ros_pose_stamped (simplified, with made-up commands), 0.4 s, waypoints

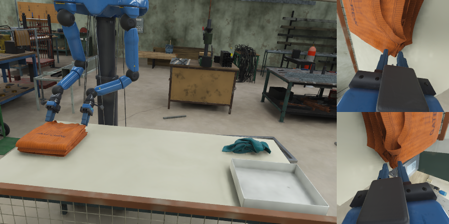R 374 -244 63, 68 1 -73, 73 1 68, 28. L 370 -6 64, 68 0 -74, -74 0 -68, 28. Base. Camera 1843 614 736, -94 -5 -35, -7 100 6
right_pose: {position: {x: 0.3744, y: -0.2437, z: 0.0629}, orientation: {x: 0.655, y: 0.662, z: 0.261, w: 0.254}}
right_gripper: {position: 0.0276}
left_pose: {position: {x: 0.3703, y: -0.0055, z: 0.0636}, orientation: {x: -0.661, y: 0.657, z: -0.256, w: 0.257}}
left_gripper: {position: 0.0277}
base: {forward: 0.0000, left: 0.0000, turn_left: 0.000}

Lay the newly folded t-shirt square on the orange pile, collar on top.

right_pose: {position: {x: 0.3605, y: -0.2847, z: 0.1551}, orientation: {x: 0.699, y: 0.703, z: 0.092, w: 0.093}}
right_gripper: {position: 0.0266}
left_pose: {position: {x: 0.3586, y: 0.0938, z: 0.1556}, orientation: {x: -0.703, y: 0.698, z: -0.094, w: 0.093}}
base: {forward: 0.0001, left: -0.0002, turn_left: 0.000}
